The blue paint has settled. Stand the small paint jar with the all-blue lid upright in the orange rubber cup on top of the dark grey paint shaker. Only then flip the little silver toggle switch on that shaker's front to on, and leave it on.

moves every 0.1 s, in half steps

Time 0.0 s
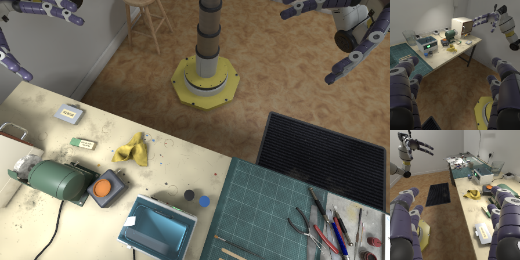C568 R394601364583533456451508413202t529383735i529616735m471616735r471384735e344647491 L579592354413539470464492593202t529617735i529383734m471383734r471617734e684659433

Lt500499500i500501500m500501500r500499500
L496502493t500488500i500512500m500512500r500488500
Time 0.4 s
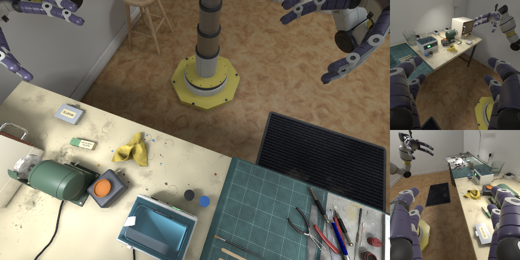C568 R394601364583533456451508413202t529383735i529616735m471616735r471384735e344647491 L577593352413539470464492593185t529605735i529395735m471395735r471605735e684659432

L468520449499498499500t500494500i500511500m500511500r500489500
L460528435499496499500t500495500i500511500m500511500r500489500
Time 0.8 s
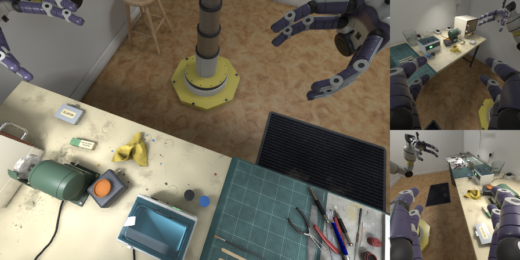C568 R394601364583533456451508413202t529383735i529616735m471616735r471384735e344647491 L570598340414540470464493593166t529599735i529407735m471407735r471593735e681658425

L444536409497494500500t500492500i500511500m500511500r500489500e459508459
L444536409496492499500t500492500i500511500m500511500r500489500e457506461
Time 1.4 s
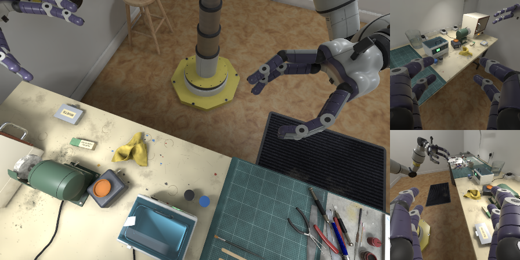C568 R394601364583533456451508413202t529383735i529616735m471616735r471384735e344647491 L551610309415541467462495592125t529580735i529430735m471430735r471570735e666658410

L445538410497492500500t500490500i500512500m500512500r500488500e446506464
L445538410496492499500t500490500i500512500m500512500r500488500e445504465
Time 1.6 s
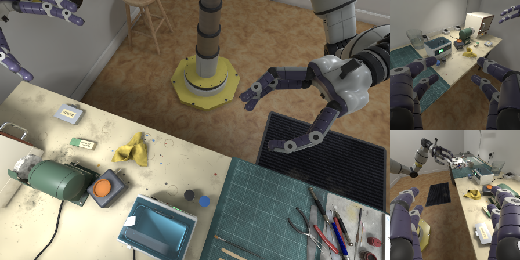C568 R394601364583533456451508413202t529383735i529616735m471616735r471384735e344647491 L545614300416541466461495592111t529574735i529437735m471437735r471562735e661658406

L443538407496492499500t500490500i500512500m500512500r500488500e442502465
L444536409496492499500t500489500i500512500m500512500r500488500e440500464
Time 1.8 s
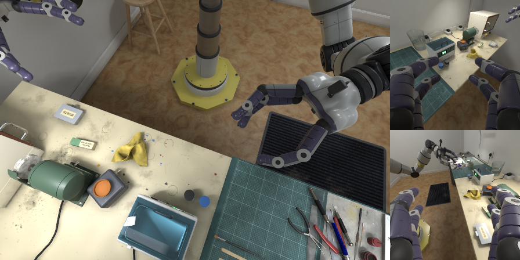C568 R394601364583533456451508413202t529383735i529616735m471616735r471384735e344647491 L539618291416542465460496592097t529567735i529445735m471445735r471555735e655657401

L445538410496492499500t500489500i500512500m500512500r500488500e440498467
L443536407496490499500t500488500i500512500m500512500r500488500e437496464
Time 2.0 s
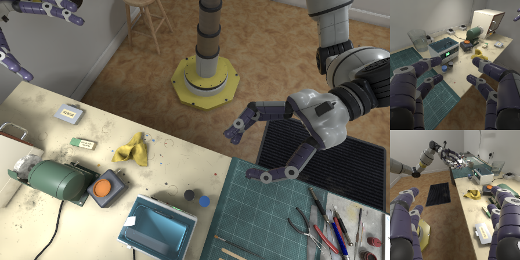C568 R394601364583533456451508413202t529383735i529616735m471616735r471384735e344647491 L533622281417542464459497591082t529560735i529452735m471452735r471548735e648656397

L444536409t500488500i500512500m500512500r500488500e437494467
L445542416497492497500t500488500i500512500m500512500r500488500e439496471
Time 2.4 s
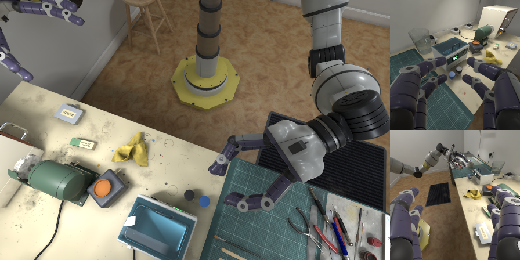C568 R394601364583533456451508413202t529383735i529616735m471616735r471384735e344647491 L522631264418542462457498590054t529543735i529464735m471464735r471536735e636654389

L459558454t500499499i500502499m500502499r500498499e460512500
L470548473t500495498i500511497m500511497r500489497e473516507
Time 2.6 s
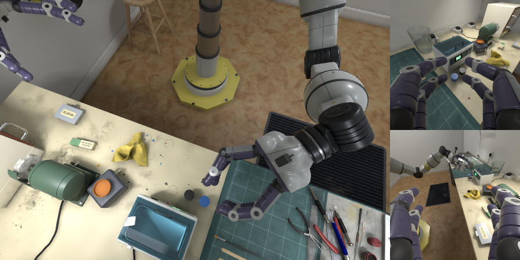C568 R394601364583533456451508413202t529383735i529616735m471616735r471384735e344647491 L518635260418542461456499590050t529540735i529465735m471465735r471535735e631654388

L480536486t500495500i500501500m500501500r500499500e485516510
L487524493499494499500t500491499i500508498m500508498r500492498e492512509
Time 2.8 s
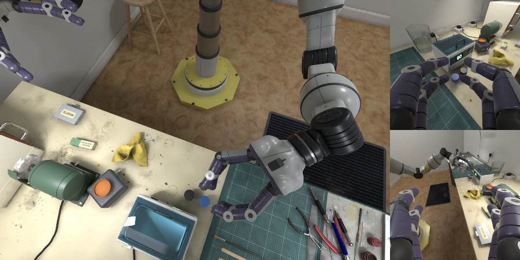C568 R394601364583533456451508413202t529383735i529616735m471616735r471384735e344647491 L516639258419542460455499589041t529536734i529469734m471469734r471530734e629655389

Lt500486497i500517495m500517495r500484495e496508507
Lt500500501i500496501m500496501r500504501
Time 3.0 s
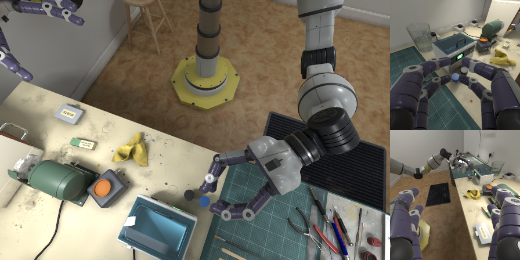C568 R394601364583533456451508413202t529383735i529616735m471616735r471384735e344647491 L515640258419542458454499589023t529528732i529479731m471479731r471521731e628656389

Lt500504502
L501502499
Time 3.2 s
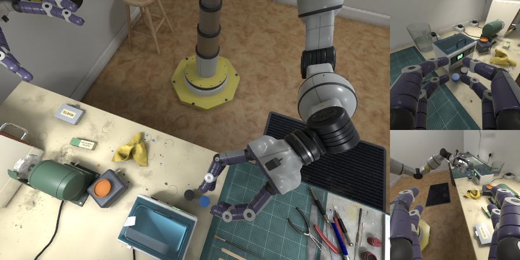C568 R394601364583533456451508413202t529383735i529616735m471616735r471384735e344647491 L515640258420542458454500589037t529532734i529471733m471471733r471529733e628656389

Lr500505501
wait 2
L501500499
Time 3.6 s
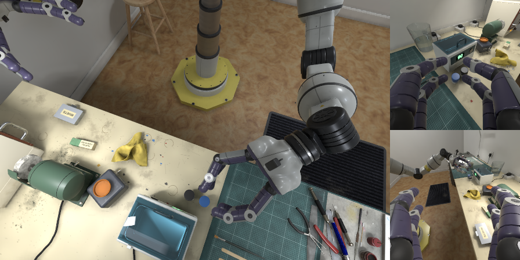C568 R394601364583533456451508413202t529383735i529616735m471616735r471384735e344647491 L515640258420542458454500589043t529534735i529466734m471466734r471534734e628656389

hold
hold
hold
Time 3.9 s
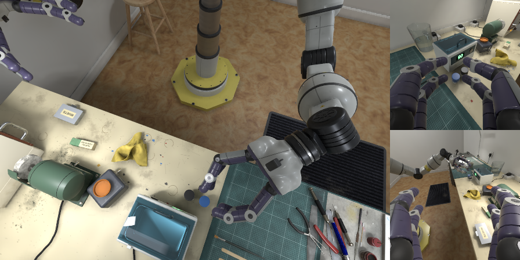C568 R394601364583533456451508413202t529383735i529616735m471616735r471384735e344647491 L516640258420542458454500589043t529534735i529466734m471466734r471534734e629656389

L493512499
L484526496
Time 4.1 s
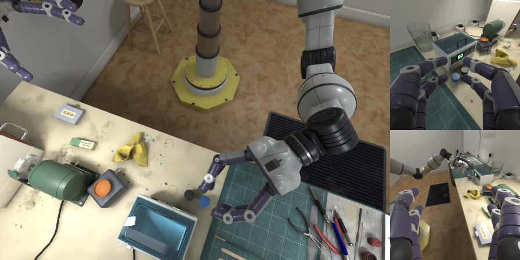C568 R394601364583533456451508413202t529383735i529616735m471616735r471384735e344647491 L515642258420543458454499589043t529534735i529466734m471466734r471534734e628656389

L476540493
L474542492
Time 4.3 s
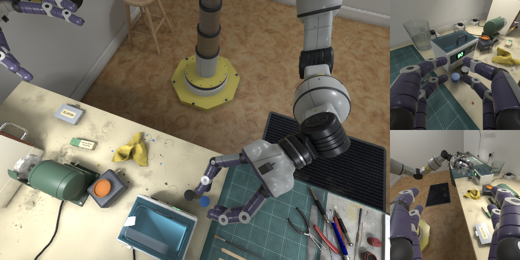C568 R394601364583533456451508413202t529383735i529616735m471616735r471384735e344647491 L512646257420543459454499589043t529534735i529466734m471466734r471534734e627657390

L477540495
L482534493
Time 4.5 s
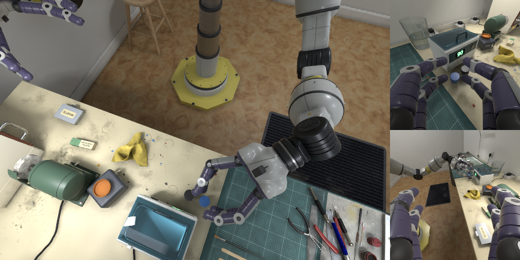C568 R394601364583533456451508413202t529383735i529616735m471616735r471384735e344647491 L510650256419542459454499589043t529534735i529466734m471466734r471534734e625658390

L486528494e483510506
L489524494
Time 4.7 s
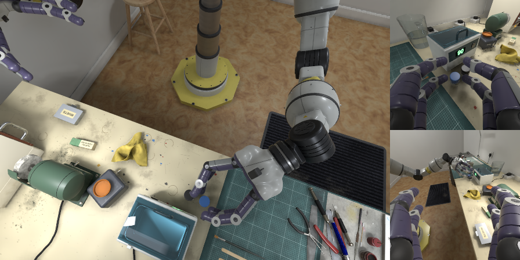C568 R394601364583533456451508413202t529383735i529616735m471616735r471384735e344647491 L509652256419542459454499589043t529534735i529466734m471466734r471534734e624658390

L493514496
hold
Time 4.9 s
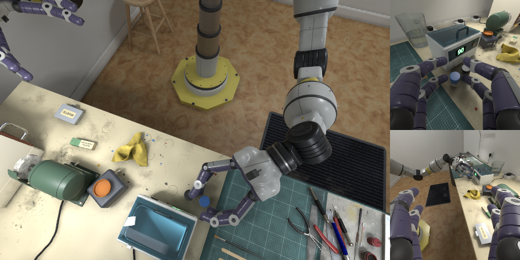C568 R394601364583533456451508413202t529383735i529616735m471616735r471384735e344647491 L508654255420542458454500589043t529534735i529466734m471466734r471534734e623659391

L500500500
Lt500495500i500505500m500505500r500496500
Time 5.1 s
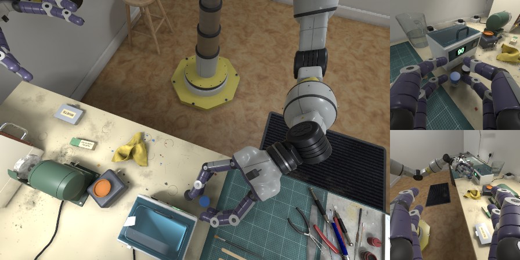C568 R394601364583533456451508413202t529383735i529616735m471616735r471384735e344647491 L508654255420542458454500589043t529534735i529466734m471466734r471534734e623659391

hold
Lt500494500r500495500
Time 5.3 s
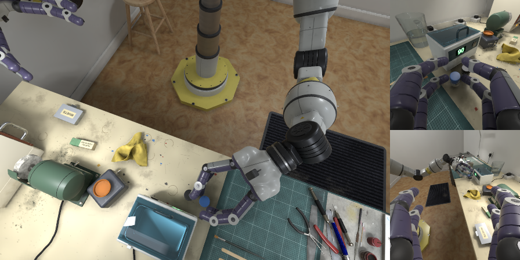C568 R394601364583533456451508413202t529383735i529616735m471616735r471384735e344647491 L508654255420542458454500589034t529530735i529470734m471470734r471531734e623659391

Lt500495500i500505500m500505500r500495500
Lr500496500
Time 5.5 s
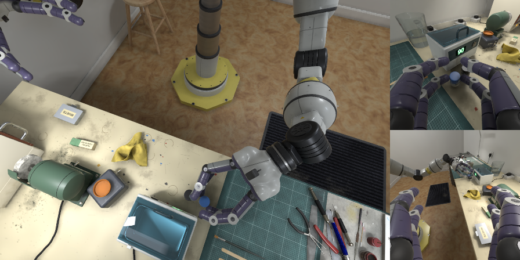C568 R394601364583533456451508413202t529383735i529616735m471616735r471384735e344647491 L508654255420542458454500589028t529526735i529472734m471472735r471529735e623659391

Lt500496498i500506498m500506498r500494498
Lt500492496i500512495m500513495r500487495
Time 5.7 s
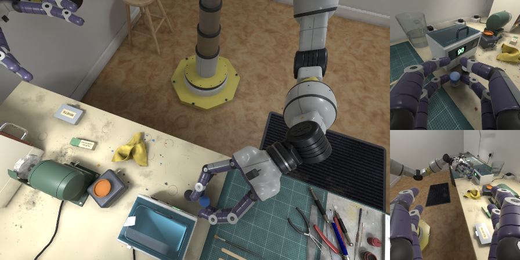C568 R394601364583533456451508413202t529383735i529616735m471616735r471384735e344647491 L508654255420542458454500589025t529525734i529475734m471472735r471528735e623659391

Lt500501501i500500501m500503500r500497500
Lt500503502
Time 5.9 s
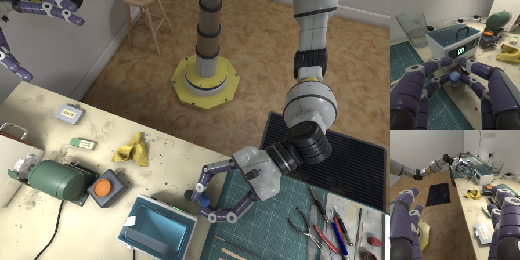C568 R394601364583533456451508413202t529383735i529616735m471616735r471384735e344647491 L508654255420542458454500589019t529523734i529478733m471472735r471528735e623659391

Li500494503r500497501
Lr500496500
